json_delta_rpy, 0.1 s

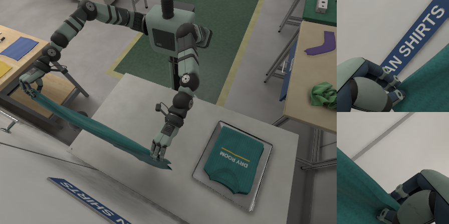R 772 -312 1326, 67 0 -74, 74 0 67, 0, tips 13 24 104, 18 37 104, 3 37 105, -11 38 102. L 768 305 1324, 66 0 -75, -75 0 -66, 0, tips 14 -36 102, 19 -48 105, 5 -49 105, -10 -43 102. Base. Camera 836 429 1859, -38 -26 -89, -44 90 -8

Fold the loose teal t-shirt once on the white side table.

{"right": {"position": {"x": 0.4, "y": -0.1, "z": 3.8}, "grip": 0.00}, "left": {"position": {"x": -0.2, "y": 0.3, "z": 4.0}}}
